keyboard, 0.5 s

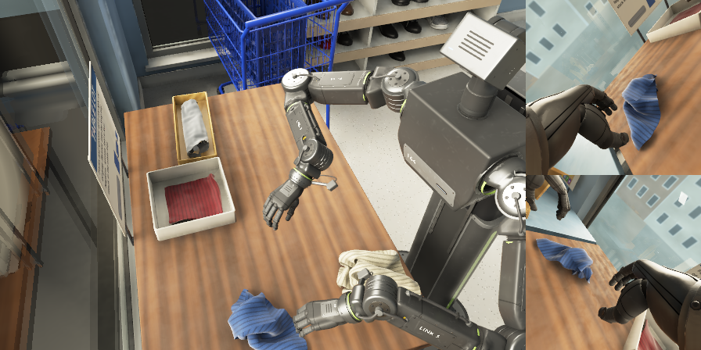R 19 940 690, -19 97 -18, -71 -26 -66, 40, tips 12 13 104, 18 66 106, 3 66 105, -11 66 102, -23 68 92. L 83 973 422, -20 98 0, 98 20 -2, 42, tips 13 -12 104, 18 -67 105, 3 -66 105, -11 -67 102, -23 -68 92. Base. Camera 1906, -2 74 68, 100 3 0

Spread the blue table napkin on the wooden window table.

R> x1 L> a23 f66 s10 k1 e7 l7
